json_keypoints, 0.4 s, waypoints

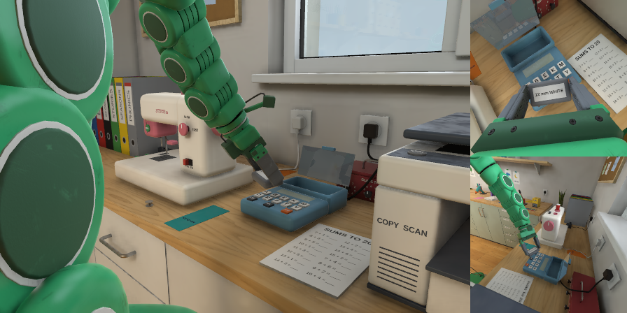R 254 607 116, 54 19 -82, 32 -95 -1, 79. Camera 196 -132 335, -2 97 -24, 100 1 -2
{"arm": {"points": [189.4, 584.7, 214.1, 238.2, 654.4, 116.1, 269.7, 560.6, 115.0]}}

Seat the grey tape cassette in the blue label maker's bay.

{"arm": {"points": [314.5, 653.6, 220.9, 324.4, 725.1, 114.2, 387.8, 655.8, 114.9]}}
